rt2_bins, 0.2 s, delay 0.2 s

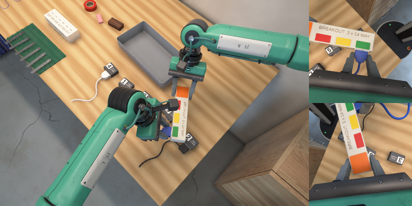R 614 -292 137, -32 39 -87, 81 58 -4, 47. L 553 -158 145, -35 -33 -88, -68 74 0, 30. Camera 427 7 799, 30 -28 -91, -65 -76 2

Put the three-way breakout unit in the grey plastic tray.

0 127 127 128 126 129 132 175 129 129 128 128 128 128 255
